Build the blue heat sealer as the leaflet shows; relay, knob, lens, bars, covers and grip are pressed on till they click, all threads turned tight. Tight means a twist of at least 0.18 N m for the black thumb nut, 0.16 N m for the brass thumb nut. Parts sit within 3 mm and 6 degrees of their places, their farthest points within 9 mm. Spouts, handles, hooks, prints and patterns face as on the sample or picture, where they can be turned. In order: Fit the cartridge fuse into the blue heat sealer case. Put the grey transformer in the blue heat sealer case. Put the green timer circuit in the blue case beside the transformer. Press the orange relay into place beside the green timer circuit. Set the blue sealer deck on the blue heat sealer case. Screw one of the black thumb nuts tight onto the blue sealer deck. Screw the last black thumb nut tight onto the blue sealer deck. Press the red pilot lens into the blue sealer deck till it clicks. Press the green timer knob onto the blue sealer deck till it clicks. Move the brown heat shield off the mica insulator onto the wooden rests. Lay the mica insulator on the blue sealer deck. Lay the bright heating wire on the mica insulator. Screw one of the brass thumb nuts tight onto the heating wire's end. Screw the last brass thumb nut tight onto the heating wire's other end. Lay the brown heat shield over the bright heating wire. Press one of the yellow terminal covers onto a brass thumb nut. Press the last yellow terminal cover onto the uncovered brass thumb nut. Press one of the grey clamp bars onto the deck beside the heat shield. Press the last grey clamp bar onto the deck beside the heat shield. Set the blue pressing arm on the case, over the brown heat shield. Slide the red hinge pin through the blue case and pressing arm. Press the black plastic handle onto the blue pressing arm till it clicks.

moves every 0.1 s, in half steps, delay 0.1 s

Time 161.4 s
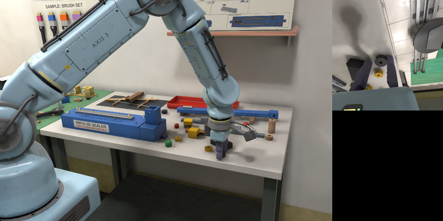C521 R534611442501600501453501412037e493494417

R500500500
hold
R500500500500500500480
hold
hold
hold
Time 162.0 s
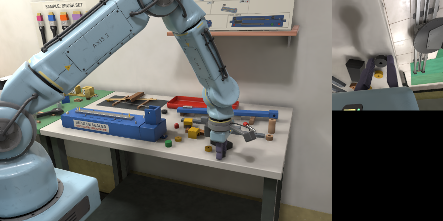C521 R534611442501600501453501412026e493494417

hold
hold
hold
hold
R500490500
R500478500
